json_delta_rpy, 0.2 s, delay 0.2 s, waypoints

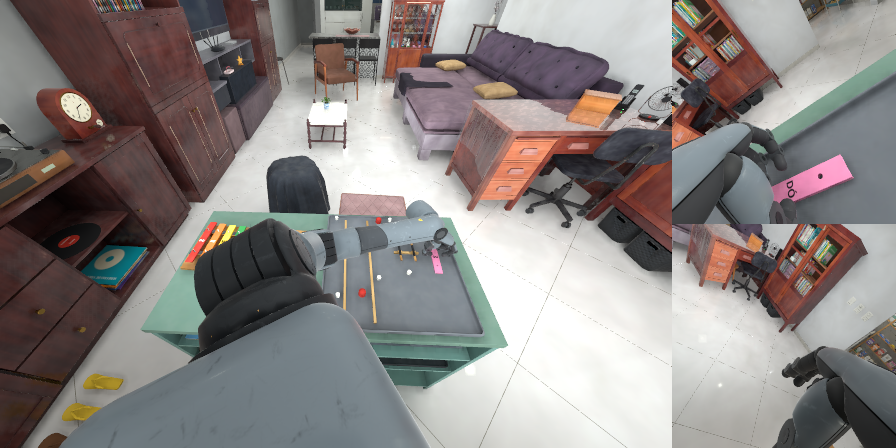R 336 -502 469, 0 0 -100, 100 0 0, 96, tips 17 -13 122, 29 106 123, 6 107 125, -18 107 121. L 637 330 18, 0 -1 -100, -93 38 0, 18, tips 17 -22 108, 26 -70 109, 6 -44 75, -13 -40 67. Base. Head 62 46. Camera 88 71 681, 33 61 -72, 88 -47 0

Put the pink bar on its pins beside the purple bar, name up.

{"right": {"position": {"x": -0.6, "y": -0.4, "z": 0.1}, "thumb": {"thumb_x": 0.0, "thumb_y": 0.1, "thumb_z": 0.0}}, "left": {"position": {"x": 0.5, "y": -1.9, "z": -12.5}, "rotation": {"roll": -0.1, "pitch": 0.0, "yaw": 0.9}, "thumb": {"thumb_x": -0.2, "thumb_y": 1.4, "thumb_z": -0.5}, "index": {"index_x": -0.1, "index_y": 0.1, "index_z": -0.6}, "middle": {"middle_x": 0.0, "middle_y": 0.0, "middle_z": -0.4}, "ring": {"ring_x": 0.0, "ring_y": 0.0, "ring_z": -0.8}}}
